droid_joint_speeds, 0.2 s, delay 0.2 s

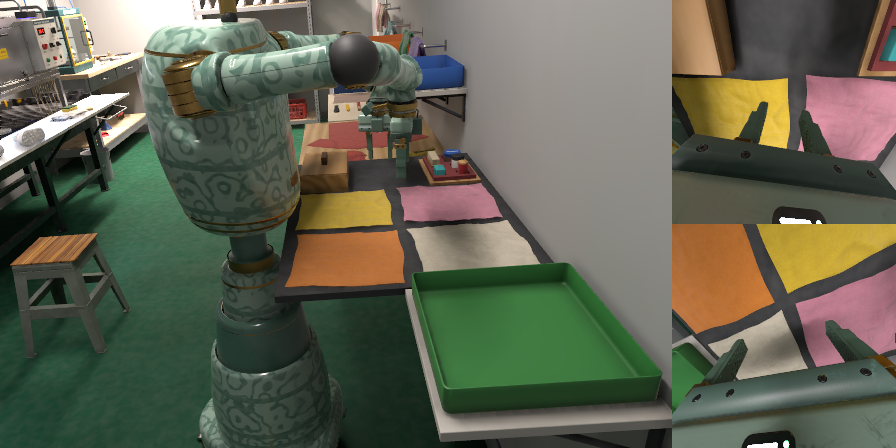R joints 102 8 -107 93 -108 88 -123, 416 14 170, 0 0 -100, 0 100 0, 110. L joints 87 62 -101 130 105 -95 6, 335 251 121, 0 0 -100, 100 -4 0, 44. Torso joints 435. Base. Camera 499 -1203 583, -19 89 -42, 98 18 -7

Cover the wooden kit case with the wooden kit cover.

[0.02, 0.12, -0.03, -0.03, 0.02, 0.00, -0.09, 0.00, 0.00, 0.01, 0.00, 0.01, 0.00, 0.00, 0.00, 0.60, 0.000, -0.040, 0.021, 0.06]
